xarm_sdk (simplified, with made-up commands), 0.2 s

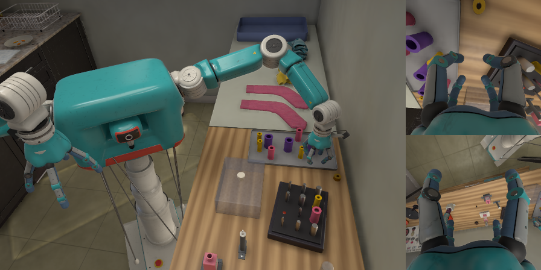R 468 -135 485, 0 0 -100, 0 100 0, 126, tips 0 -73 123, 72 0 123, 0 72 123, -72 0 123. L 342 651 118, 0 0 -100, 91 42 0, 50, tips 0 32 123, 31 0 123, 0 -31 123, -32 0 123. Base. Camera 989 54 969, -73 19 -66, 31 95 -8
right.set_servo_cartesian([467.8, -135.4, 485.3, -179.9, 0.0, -179.9])
right.set_gripper_position(850)
right.move_thumb(0.0, -72.6, 123.2)
right.move_index(72.4, 0.0, 123.3)
right.move_middle(0.0, 72.4, 123.3)
right.move_ring(-72.4, 0.0, 123.3)
left.set_servo_cartesian([341.5, 651.0, 117.7, -179.9, -0.1, 114.8])
left.set_gripper_position(334)
left.move_thumb(0.0, 31.5, 123.2)
left.move_index(31.3, 0.0, 123.2)
left.move_middle(0.0, -31.5, 123.3)
left.move_ring(-31.6, 0.0, 123.4)
base.move(0.0, 0.0, 0.0)

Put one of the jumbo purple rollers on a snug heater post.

right.set_servo_cartesian([467.8, -135.4, 485.2, -180.0, 0.0, -180.0])
left.set_servo_cartesian([295.9, 679.9, 113.5, -179.8, -0.1, 119.3])
left.set_gripper_position(333)
left.move_thumb(0.0, 30.9, 123.2)
left.move_index(31.1, 0.0, 123.7)
left.move_middle(0.0, -31.0, 123.6)
left.move_ring(-31.2, 0.0, 123.4)
base.move(-0.1, 0.0, 0.0)
